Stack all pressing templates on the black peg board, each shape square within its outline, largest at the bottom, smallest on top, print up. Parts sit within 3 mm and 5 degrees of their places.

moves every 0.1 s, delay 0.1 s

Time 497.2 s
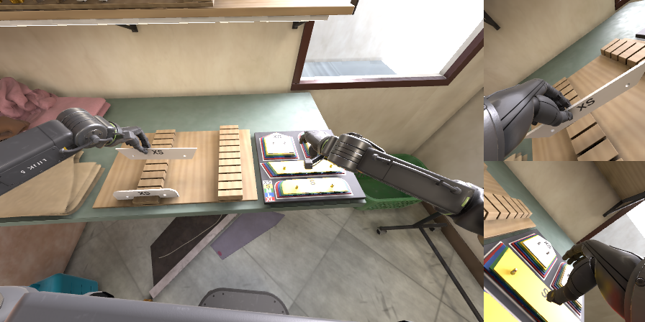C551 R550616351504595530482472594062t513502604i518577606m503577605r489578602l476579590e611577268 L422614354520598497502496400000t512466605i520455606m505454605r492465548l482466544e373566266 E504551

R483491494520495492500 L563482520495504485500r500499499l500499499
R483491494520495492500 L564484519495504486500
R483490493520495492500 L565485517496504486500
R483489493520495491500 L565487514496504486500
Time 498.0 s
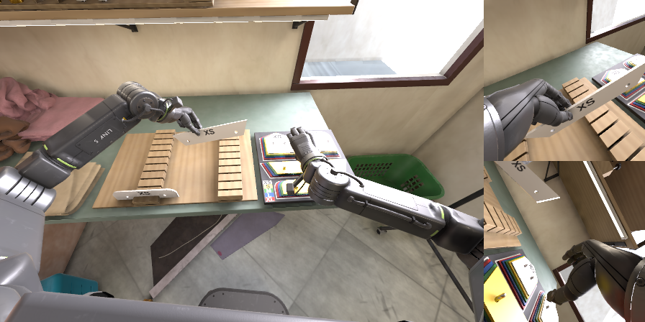C551 R537608349516569571462438569062t513502604i518577606m503577605r489578602l476579590e606588266 L468604364549585482489486402000t512466605i520455606m505454605r492464547l482465543e395579292 E504551

R478484492521495492500e490511504 L568494505497504488500
R477483492521495492500 L568494504497504488500
R476483493521495492500 L567495503497504488500
R477482495520496492500 L566496502497504489500
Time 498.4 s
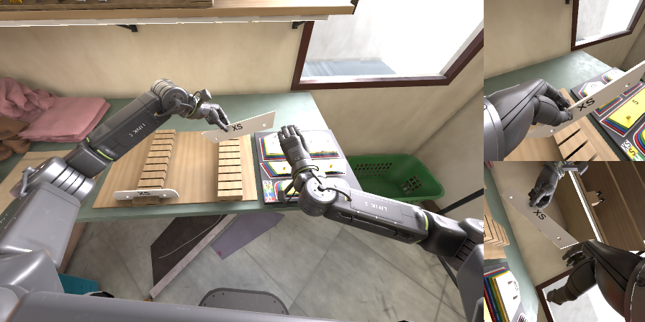C551 R530602347518549585452428551062t513502604i518577606m503577605r489578602l476579590e603592267 L491602366559577476482484403000t512466605i520455606m505454605r492464547l482465543e409583300 E504551

R478483498520496492500 L559497501497504490500
R480485501518496493500 L551497500498503491500
R484489508515496494500 L539498499499502493500
R489494512511497495500 L528499499499501495500
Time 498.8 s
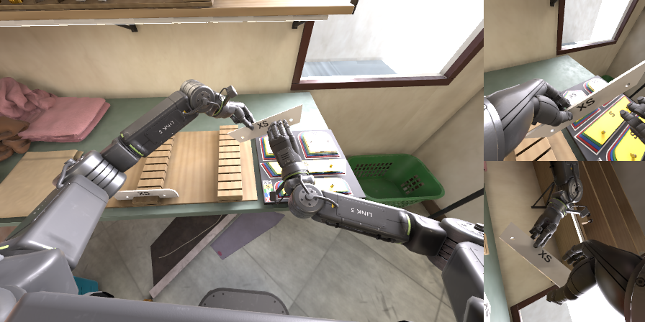C551 R523596348517529594444424533062t513502604i518577606m503577605r489578602l476579590e599595270 L509601366565570471476483404000t512466605i520455606m505454605r492464547l482465543e421585305 E504551

R494497511 L516499499
hold
hold
hold
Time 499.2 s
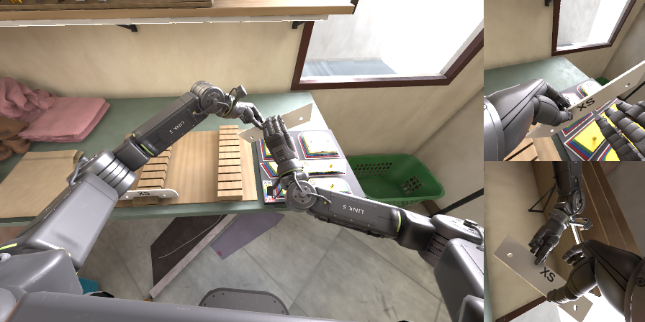C551 R522596351517523596441424528062t513502604i518577606m503577605r489578602l476579590e597595271 L513601366566569470475483405000t512466605i520455606m505454605r492464547l482465543e424585306 E504551

R500499499
hold
R499502501501501502500 Lt502484494i498510496m500505498r500499499
R496506504502502504500
R495510511503503506500e484509507
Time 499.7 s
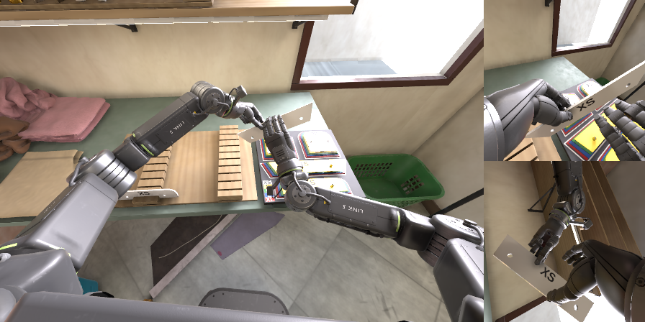C551 R521596352517523596443423528062t513502604i518577606m503577605r489578602l476579590e596596271 L513601366567569470475483405000t512466605i521455606m505454605r492464547l482465542e424585306 E504551

R496512519503504505500e482507510
R499511524502503504500
R501508525
R503504519
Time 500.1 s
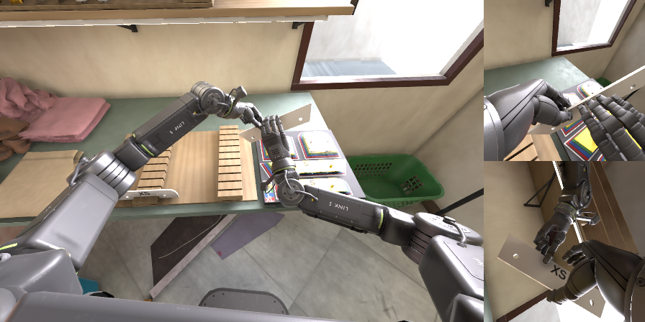C551 R521600359519521596448419528062t513502604i518577606m503577605r489578602l476579590e591598274 L513602366567569470475483405000t512466605i521455606m505454605r492463547l482465542e424585306 E504551

R503501510
R503499503
hold
hold
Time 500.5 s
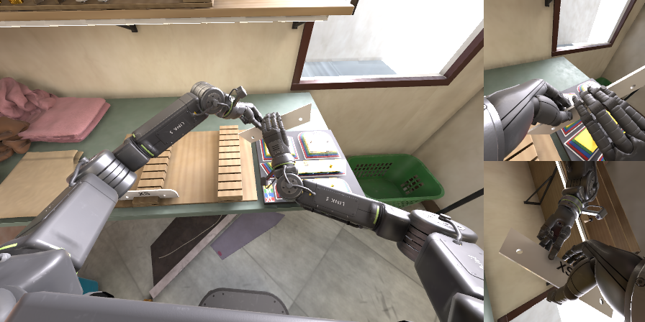C551 R522601362519521596448419528062t513502604i518577606m503577605r489578602l476579590e591598275 L513602366567569470475483405000t512466605i521455606m505454605r492463547l482465542e424585306 E504551

L500499499
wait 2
R499499499501501498500
R499498498501503496500
R498498498502504495500
R498499497502505495500
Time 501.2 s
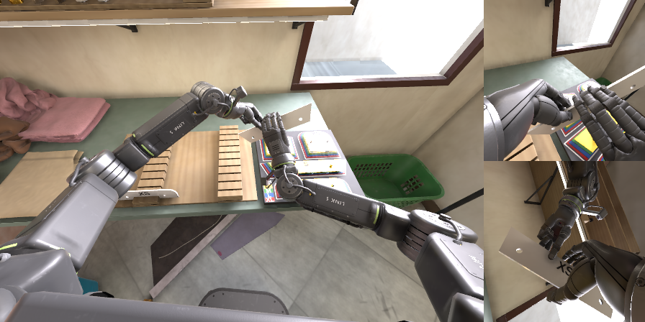C551 R522601362520520596447420528062t513502604i518577606m503577605r489578602l476579590e590598275 L513602366567569470475483405000t512466605i521455606m505454605r492463547l482465542e424585306 E504551

hold
Li497510495m500506497
hold
R500499499
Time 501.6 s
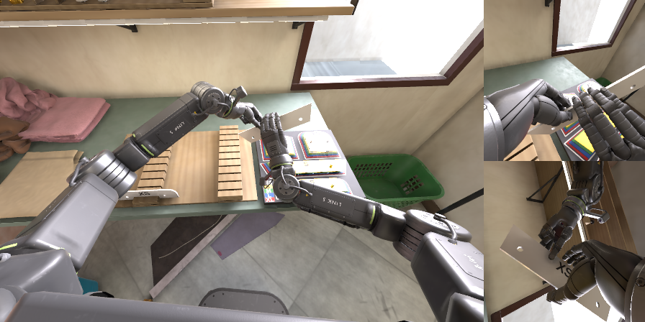C551 R522601362525518595445422529062t513502604i518577606m503577605r489578602l476579590e589599275 L513602366567569470475483405000t512466605i521456606m505454605r492463547l482465542e424585306 E504551

Lt504484493i497509496
hold
R499499499501500499500
R499499498502501498500
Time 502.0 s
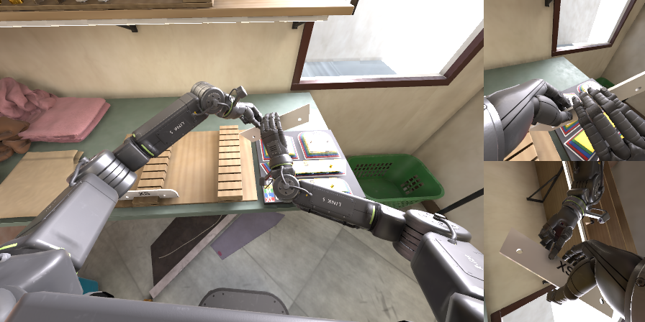C551 R522600362525518595445422529062t513502604i518577606m503577605r489578602l476579590e589599276 L513602366567569470475483405000t512466604i520456605m506453605r492463547l482465542e424585306 E504551

R499499498503502497500
R499499498503502496500
R498499498504502495500
R498499498504502495500
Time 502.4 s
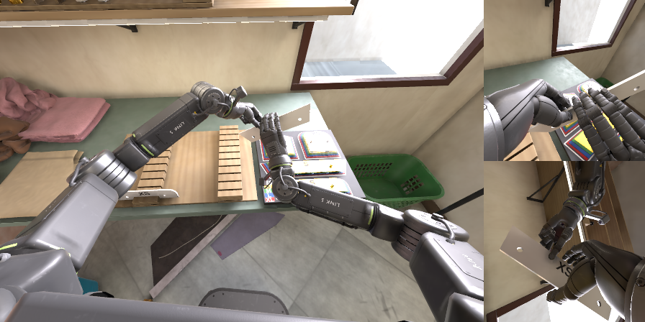C551 R521600361527515595443423528062t513502604i518577606m503577605r489578602l476579590e588599276 L513602366567569470475483405000t512466604i520456605m506454605r492463547l482465542e424585306 E504551

R498500498503502497500
hold
hold
R500499499
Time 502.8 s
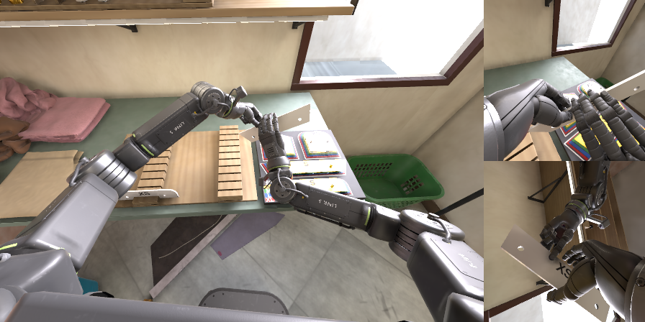C551 R521600361530510595441424527062t513502604i518577606m503577605r489578602l476579590e587600276 L513602366567569470475483405000t512466604i520456605m506454605r492463547l482465542e424585306 E504551

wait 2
Rt500506500i500496500m500494500r500495500l500495501
Rt500511500i500490500m500489500r500490500l500489501
R501499499i500490500r500489500l500493501 Lt505484494m499507497
Rt500504500i500497500m500495500r500496500l500495500
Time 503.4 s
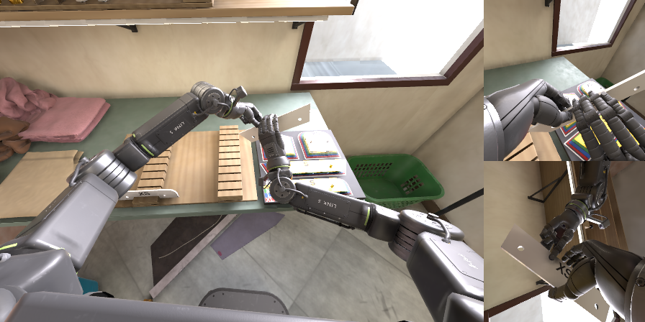C551 R521600361530510595441424527049t513508605i518571606m503570605r489571603l477571592e587600276 L513602366567569470475483405000t512466604i520456605m506454605r492463547l482465542e424585306 E504551

Rt500500499m500499500r500496500l500497500
Rt500506500i500498500r500499500l500496500
Rt500512499i500495499m500497499r500498499
Rt500515499i500493499
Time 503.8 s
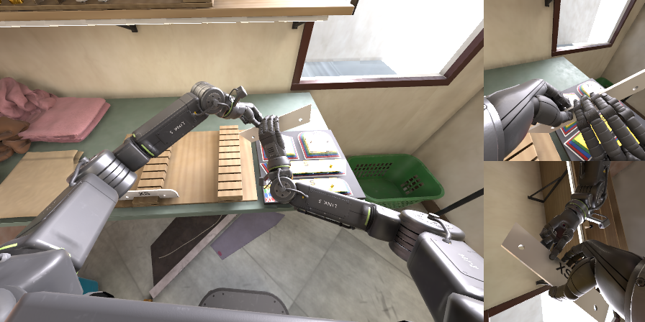C551 R521600361530510595441424527047t513509604i518569606m503569605r489568603l477566592e587600276 L513602366567569470475483405000t512467605i520456605m506454605r492463547l482465542e424585306 E504551

Rm500496499r500498499
Rt500515498i500493499m500494499l500498500
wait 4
R501500499 L501500499t502491497i499505498m500504498
R502501499 L502501498t499500500i500501500m500501500
Lt500501500i500499500m500499500
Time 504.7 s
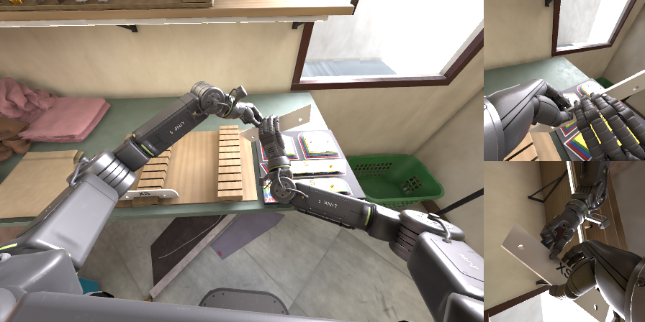C551 R521600361530510595441424527045t513510604i518568605m503568605r489568602l477564592e587600276 L513602366567569470475483405000t512467605i521456605m506454605r492463547l482465542e424585306 E504551

Lt500501500i500498500m500498500
Lt501501500i500497500m500497500
L499498499t501502500i500497500m500497500
L493492502t501506500i499494500m500494500r500501503l500501503
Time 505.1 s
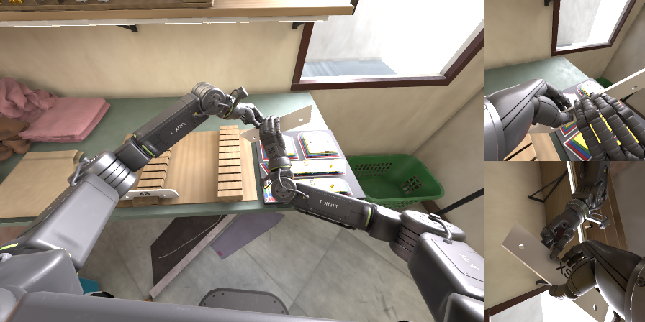C551 R522601361530510595441424527045t513510604i518568605m503568605r489568602l477564592e588600276 L514602365567568470475483405004t512469605i521453605m506451605r492463547l482465542e424585306 E504551

L484484505t500505500m500496500l500501502
Rt499514498r501498500 L471478506501500501500r500502506l501502505
L459476504502499502500i500498500r500500503l500501502
R502500498498500501500 L449483495503498504500r500499503
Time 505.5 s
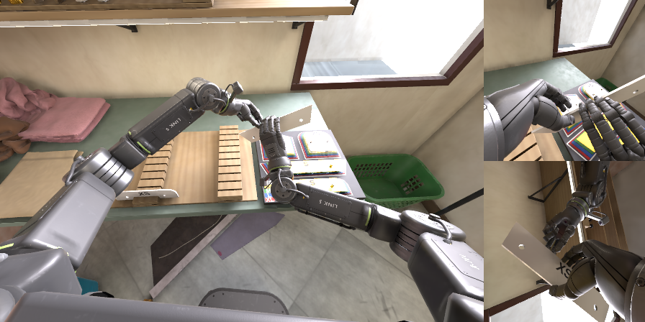C551 R522601361530510595441424527045t513510604i518568605m503568605r489568602l477564592e588600276 L509598367566569471476483405014t512474605i520448605m506447605r492465550l482466545e422583306 E504551

R504502498495500502500 L441494486503497506500r500500502l500500501
R508504498491501504500 L438504478504497507500
R512505498489501506500 L437510473504497508500
R516506497486501508500e513493496 L437512471505497509500r500500501l500500501
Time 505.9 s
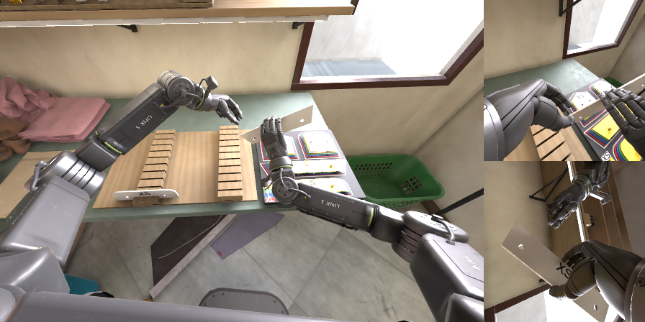C551 R523602361530515594442424530046t513510604i518568605m503568605r490568602l477564592e589600275 L492595365564573476479486403014t512474605i520447605m506447605r492465553l482467547e408581300 E504551

R518507497483501509500 L437513470505497510500r500500501l500500501
R519508497482501510500 L438513470504497510500l500500501
R519508497481501510500 L438513469504497510500r500501501l500500501
R520508497481502510500 L438512469504496511500l500500501
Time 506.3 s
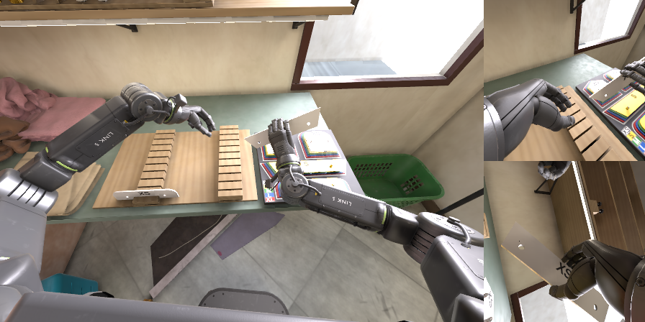C551 R529605360528537589451426546046t513510604i518568605m503568605r490568602l477564592e595597272 L468600355556582484485490402014t512474605i520447605m506447605r492465555l482467548e387578284 E504551

R520507497480502510500 L438511469504496511500
R520507497480502511500 L438511469503496512500l501500501
R520507497479502511500 L438510468503496512500
R520506497479503511500 L439509468502496513500
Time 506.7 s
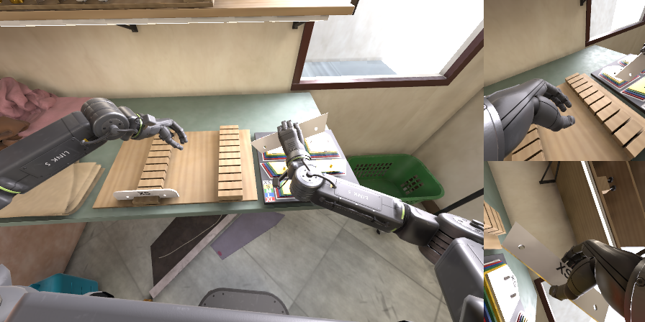C551 R536609359524559577461433563046t513510604i518568605m503568605r490568602l477564592e600593271 L447604346546588490491494401014t512474605i520447605m506447605r492466555l482467549e374568268 E504551

R520506496479503510500e514481500 L439509468502496513500
R519505496479503510500 L439509468502496514500
R519505496479503510500 L440510468502496514500
R519504496479504510500 L442513469502496513500
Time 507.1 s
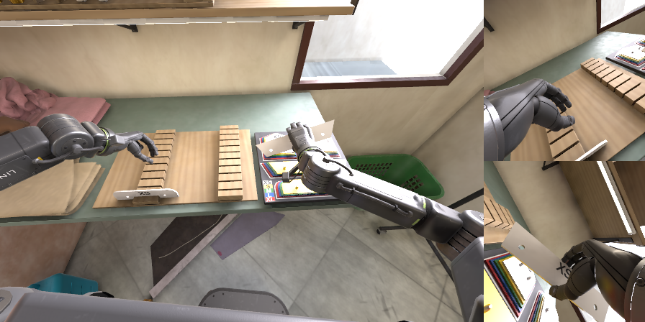C551 R542612358518578560471446579046t513510604i518568605m503568605r490568602l477564592e604587270 L426607337533594496497496400014t512474605i520447605m506447605r492466555l482467550e368552252 E504551

R518504496479504510500 L444518470502496513500
R518503496479505510500 L451526473502496511500
R517504496479505510500 L460531478502497510500
R517506495479505509500 L474531484
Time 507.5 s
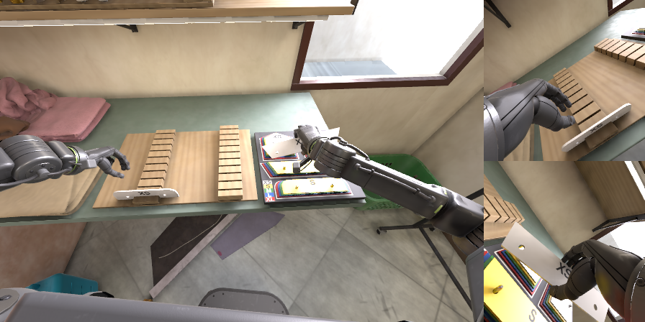C551 R547614356510591539480463591046t513510604i518568605m503568605r490568602l477564592e607582270 L408614328520598500502499400014t512474605i520447605m506447605r492466555l482467550e368541243 E504551

R516509495479504509500 L486526491500499504500
R516512496480504509500 L495517495500499502500
R516517496481504508500
R514525496483504507500e500497502
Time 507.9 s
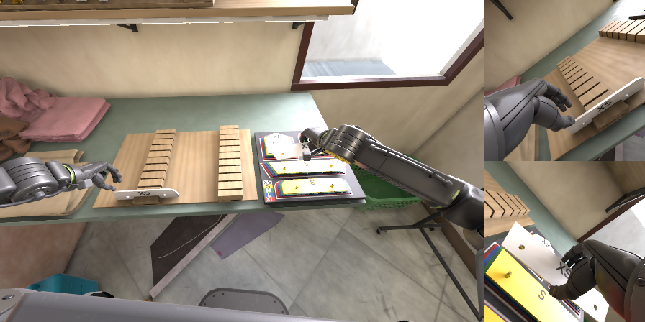C551 R552617355502598519487481597045t513510604i518568605m503568605r490568602l477564592e608579270 L403622325516599500504500400014t512474605i520447605m506447605r492466555l482467550e368541243 E504551

R511530496486503506500
R507529497491502504500
R504524498
R502515499
